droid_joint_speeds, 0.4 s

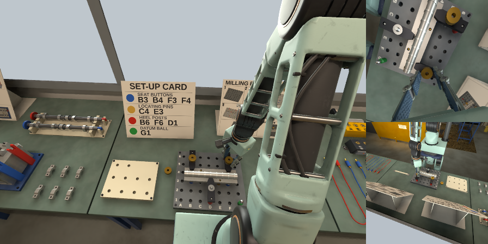R joints 5 32 -3 136 7 12 -143, 358 -41 105, 1 0 -100, 79 62 1, 40. Torso joints 455. Base. Camera -4 139 786, 63 4 -77, 6 -100 0

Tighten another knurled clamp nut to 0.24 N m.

[0.04, 0.00, 0.04, 0.00, -0.10, 0.00, -0.12, 0.71, 0.000, 0.000, 0.000, 0.000]
